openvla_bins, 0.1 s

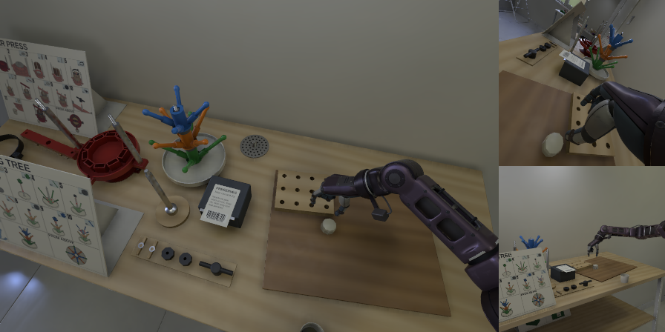R 193 102 690, -10 65 75, -88 -42 24, 34, tips 13 8 105, 13 71 105, 5 37 62, -9 34 56, -18 33 50. Base. Camera 747, -5 -56 -83

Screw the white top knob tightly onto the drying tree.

132 135 132 134 127 115 108 128 128 128 128 128 128 128 128 128 128 128 128 128 128 128 128 128 128
